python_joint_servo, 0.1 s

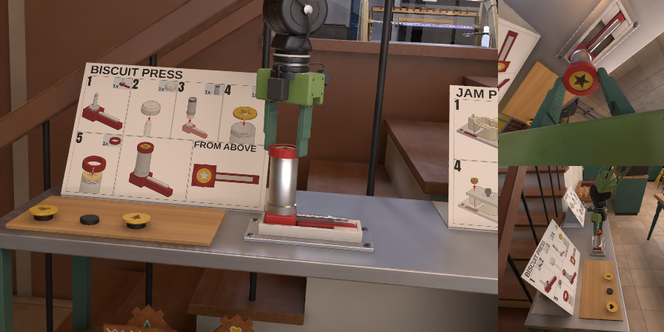R joints 3 55 83 0 42 147, 993 -48 154, 0 0 -100, 50 -87 0, 56. Torso joints 812. Base. Camera 501 -1031 373, 39 90 -22, 92 -38 5
arm.servo_j([0.052, 0.963, 1.451, 0.003, 0.726, 2.564])
arm.gripper.move(0.056)
torso.move(0.812)
base.move(0.000, 0.000, 0.000)

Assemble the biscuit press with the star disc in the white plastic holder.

arm.servo_j([0.052, 0.964, 1.452, 0.001, 0.725, 2.617])
arm.gripper.move(0.044)
